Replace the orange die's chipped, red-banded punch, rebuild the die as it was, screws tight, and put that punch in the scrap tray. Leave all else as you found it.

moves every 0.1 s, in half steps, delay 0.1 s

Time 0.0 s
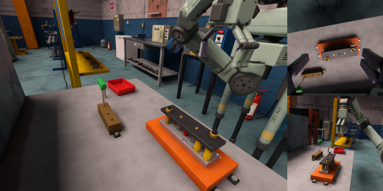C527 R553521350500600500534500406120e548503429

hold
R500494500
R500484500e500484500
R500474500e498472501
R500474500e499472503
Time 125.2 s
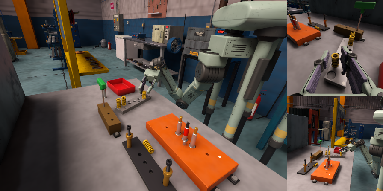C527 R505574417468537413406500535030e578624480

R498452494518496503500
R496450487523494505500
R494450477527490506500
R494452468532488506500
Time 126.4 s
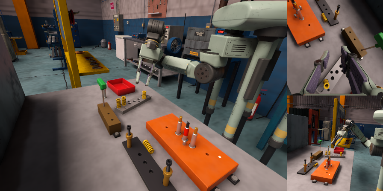C527 R501552389481583448403477500030e529554497

R506502422533480498500
R508502422533480498500
R510502423531480498500e441432391
R513500424530480496500
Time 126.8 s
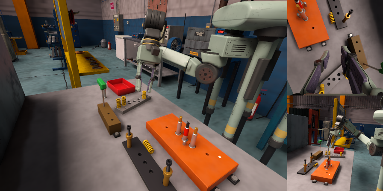C527 R503553372488594468404481480030e514533477

R513500424530478494500
R514502426530478494500
R511502425527482493500
R511500425522484495500
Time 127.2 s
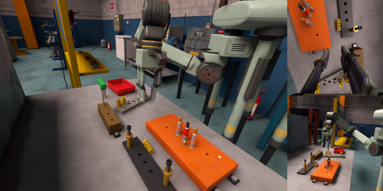C527 R506553356496599489408492462030e505521452

R510502429515488495500
R510506434510492497500
R506516441504496499500
R505524450
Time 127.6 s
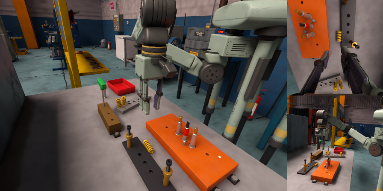C527 R508554341500600500411500454030e503517430

R503532459
R502538468
R501544477
R501546483
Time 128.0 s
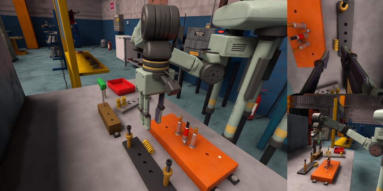C527 R509561333500600500411500454030e502519421

R499548492
R501548497
R500546500
R500544500
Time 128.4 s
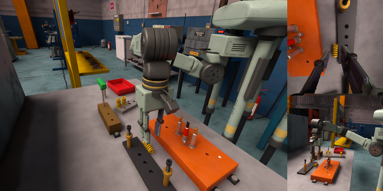C527 R509571331500600500411500454030e501524420

R500542500
R500534500
R498528501
R498518501
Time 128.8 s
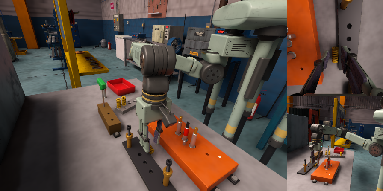C527 R508580331500600500411500454030e499528421

R500512500
R502508499
R500504500
R500502500
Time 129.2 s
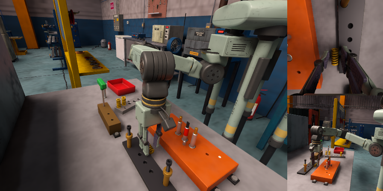C527 R508582331500600500411500454030e499529421

hold
hold
hold
R501502502500500500486
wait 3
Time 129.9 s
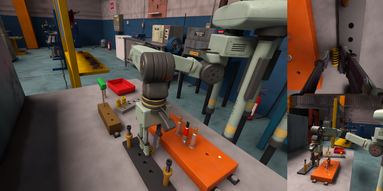C527 R509583331500600500411500454026e499529421

R503500501
R505500503
R508500504500498500500
R508500506500496500500
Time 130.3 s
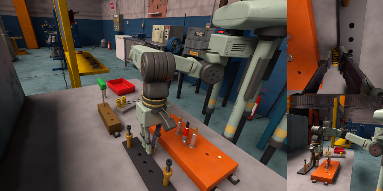C527 R509583331500600500411500454016e499529421

R510500505500496500500
R512500504500496500500
R510500505500496500500
R508500506
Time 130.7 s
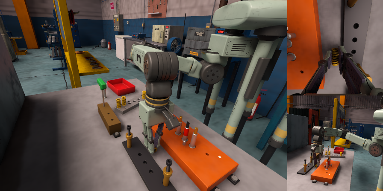C527 R511583333500600500413499452016e499529422

R505500503502498499500
R503500501
hold
hold
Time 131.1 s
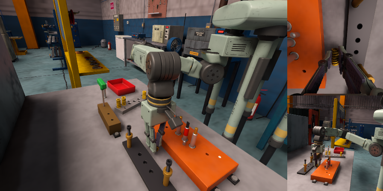C527 R512583333500600500413500450016e499529422

hold
R500500500500500500508
hold
hold
hold
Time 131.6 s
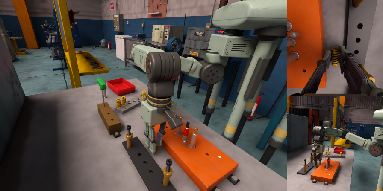C527 R512583333500600500413500450024e499529422

hold
R502502499503500501500
R502504499506500504500
R500506500508500506500
R500508500511500507500
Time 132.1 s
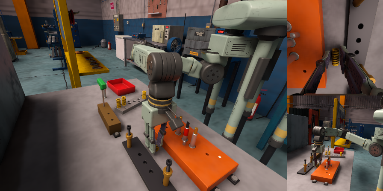C527 R513583333498600502413500450024e499528421

R500508500513500506500
R500506500510500505500
R500504500508500504500
R500502500
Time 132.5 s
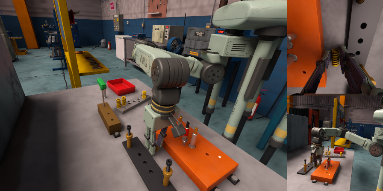C527 R512584333494599510413500450024e500527416

hold
hold
hold
R500500500500500500487
hold
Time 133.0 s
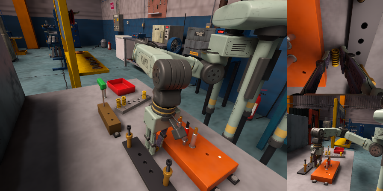C527 R512585333493599512413500450024e500526415

hold
hold
hold
hold
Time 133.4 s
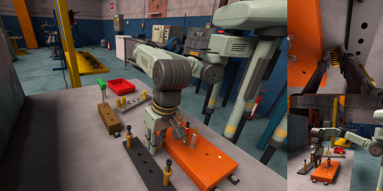C527 R512585333493599512413500450019e500526415

hold
R500494500
R500486500
R500472500
R500462500
